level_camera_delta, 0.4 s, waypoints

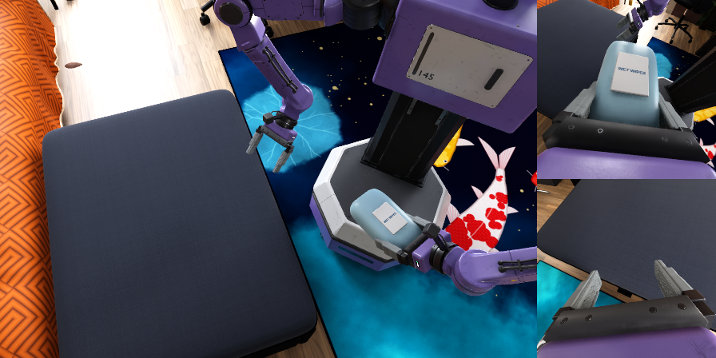R 6 1066 655, -46 68 -57, -77 1 64, 94. L 318 907 359, -51 58 64, 78 0 62, 88. Camera 1592, 2 88 48, 100 -2 0

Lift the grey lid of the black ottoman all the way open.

R485504518501513501500 L500499500500500500490
